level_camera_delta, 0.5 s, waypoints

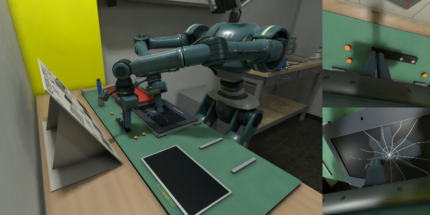R 3 354 756, 23 91 -36, -49 43 76, 0. L -124 351 622, 0 100 0, -54 0 84, 6. Base. Camera 392, 1 41 91, 100 -2 0

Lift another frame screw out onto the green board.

R500506500501500500500 L499506499500500500516 B500500500
